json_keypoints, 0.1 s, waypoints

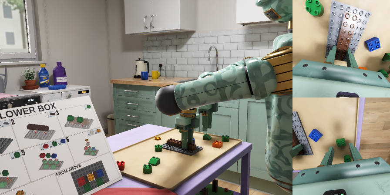R 442 -179 62, 1 1 -100, 5 -100 -1, 48. L 458 -3 30, 2 0 -100, -13 -99 0, 31. Base. Camera -2 983 401, 55 -82 -16, -83 -55 -3
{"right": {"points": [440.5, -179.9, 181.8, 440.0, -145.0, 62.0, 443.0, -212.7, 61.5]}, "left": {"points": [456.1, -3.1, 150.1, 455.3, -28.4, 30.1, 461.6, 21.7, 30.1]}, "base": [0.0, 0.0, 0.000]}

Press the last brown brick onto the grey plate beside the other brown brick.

{"right": {"points": [442.6, -180.4, 180.9, 441.9, -145.5, 61.2, 444.9, -213.2, 60.6]}, "left": {"points": [456.3, -2.3, 149.6, 453.7, -36.5, 29.8, 461.7, 30.5, 29.4]}, "base": [0.4, -0.1, 0.000]}
